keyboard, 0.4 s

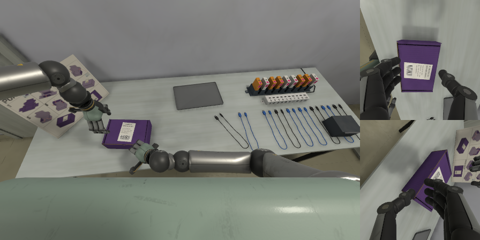R -199 675 215, -55 73 40, -59 -68 42, 18, tips 0 -19 145, 23 18 146, 0 17 146, -23 18 147. L -366 609 338, 1 100 5, 5 -5 100, 81, tips 0 50 145, 23 -49 147, 0 -49 147, -23 -49 147. Base. Head 0 60. Camera 801, 0 87 50, 100 0 0

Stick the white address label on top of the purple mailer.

R> d47 r26 w4 k1 q2 l1 z10 thumb 0 -4 0 index 0 3 0 middle 0 4 0 ring 0 3 0 L> a41 r19 w4 k2 q1 z7 thumb 0 3 0 index 0 -2 0 middle 0 -2 0 ring 0 -3 0
